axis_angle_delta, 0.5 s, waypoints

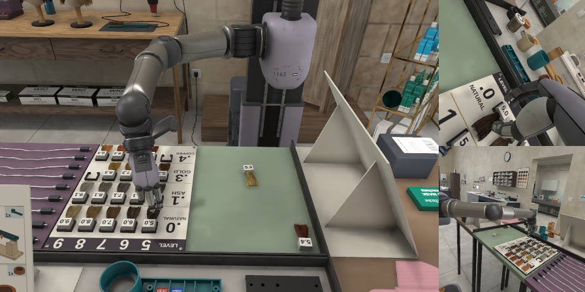R 611 -368 933, -8 -2 -100, 96 28 -8, 34, tips 13 16 105, 20 62 106, 6 63 105, -8 34 56. Base. Camera 1108 -225 1433, -82 0 -58, -1 100 1

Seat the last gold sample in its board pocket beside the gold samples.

position: -9.6 13.4 0.3; rotation: 0.03 -0.05 1.00 45.1; gripper: 3.4; thumb: 0.0 0.0 0.0; index: 0.0 -0.1 0.0; middle: 0.0 0.0 0.0; ring: 0.0 0.0 -0.1
base: 0.0 0.0 0.0
